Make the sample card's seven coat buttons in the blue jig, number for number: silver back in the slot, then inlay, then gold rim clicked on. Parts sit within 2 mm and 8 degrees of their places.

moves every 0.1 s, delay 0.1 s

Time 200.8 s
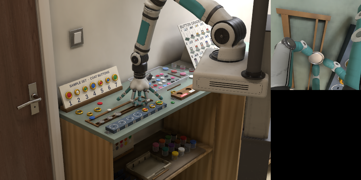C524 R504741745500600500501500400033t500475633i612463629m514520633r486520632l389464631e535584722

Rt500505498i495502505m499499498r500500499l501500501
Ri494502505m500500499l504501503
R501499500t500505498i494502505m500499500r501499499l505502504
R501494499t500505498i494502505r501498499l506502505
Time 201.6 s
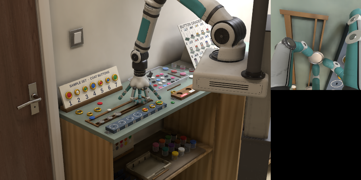C524 R505736744500600500499500400032t500476632i602467639m514519633r486520632l398467639e537580720

R499489481500525500500i497501502l498499498
R498496474500535500500i496501502l501501501
R497498468500542500500t500503498i496502502m498498498l504501502
R498499466500544500500t500504498i496502502r502496497l505502503
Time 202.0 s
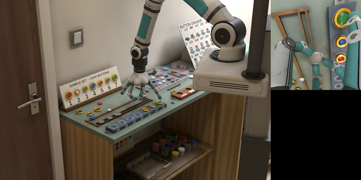C524 R504731737500600500466500406032t500476633i598468641m514519632r486520632l398467638e537574714

R498499466499545500500i496502502
R498500467499545500500i496501503l506502503
R498500467500545500500i496501502m498498499l506502503
R499503470500541500500l506502503
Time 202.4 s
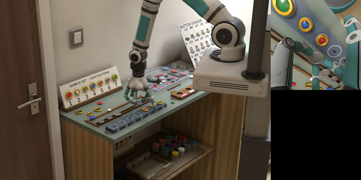C524 R503731722500600500415500447032t500476633i593470643m514519632r486519632l404469642e534572706

R499508475499534500500
R499512482499525501500
R500511491500513501500
R501508498500505500500
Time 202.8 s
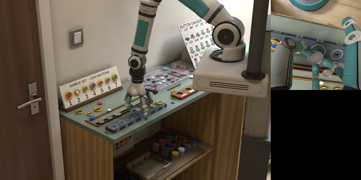C524 R502734711500600500400500495032t500476633i590471645m514519632r486519632l409471644e530574700

Rt500503498r503497498l501500501
R501500500i502499499m499499499r502498498l498499499
Ri504498498l497499498
Ri505498498l496499498
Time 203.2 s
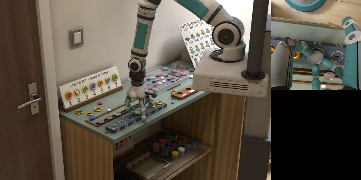C524 R501736711500600500400500500032t500476633i590471644m514519632r486519632l409470645e528576700

R501500501i504499498l496499498
R501502501
R501503500
R501504500
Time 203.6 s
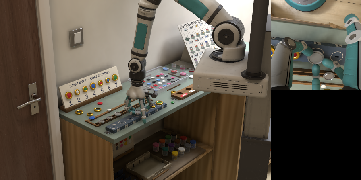C524 R501737711500600500400500500032t500476633i595469642m514519632r486520632l405469642e528576700

R501505500
R501504500i501499499l499500499
R501503500
hold
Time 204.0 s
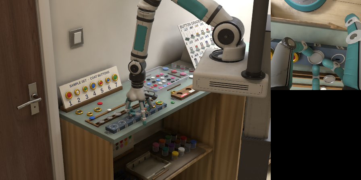C524 R502739710500600500400500500032t500476633i595469642m514519632r486520632l405469642e527578701

hold
R501499501t500502499
Rt500501500m499500500r501499500
Rt500499500m500501500r500501500
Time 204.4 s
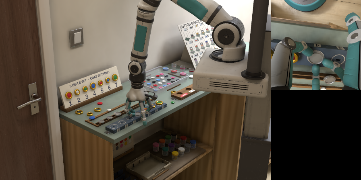C524 R502739711500600500400500500032t500476633i596468641m514519632r486520632l404469641e527578701

R501498500
R499493500t500498500m501501500r499501500
R494488500500501500500t500497500i507498496m503503500r498502500l493497496
R481488499500502500500t500497500i510497493l488496492
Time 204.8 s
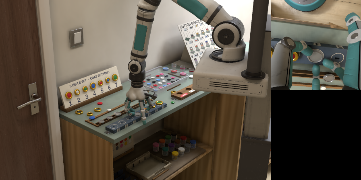C524 R501738710500600500400500500034t500475633i596468641m514520632r486521632l404469641e527577701

R466491497500504500500t500501500i515496489m501500500r499500500l485495489
R449495496500506500500t500504499i509497493m498497499r501498500l491497493
R438498496500507500500t500502500i507498494m499499500r500499501l494498495
R434499496500507501500t500501500i503499498r501500500
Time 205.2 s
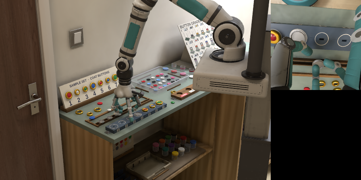C524 R483735709500600500400500507034t500475632i610464631m515521632r485521632l389464631e525578697

R434499495500507501500m500500501r501499500
R438499495500507501500
R446499496499506501500r500499500
R462500498499504501500
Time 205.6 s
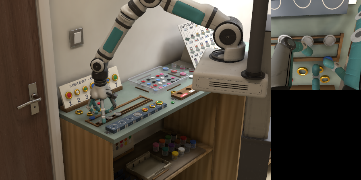C524 R455735707500600500401500517034t500476632i613463629m515521633r486520632l388463630e518590693

R478503499500503501500
R491506500
R498507501
R501505501
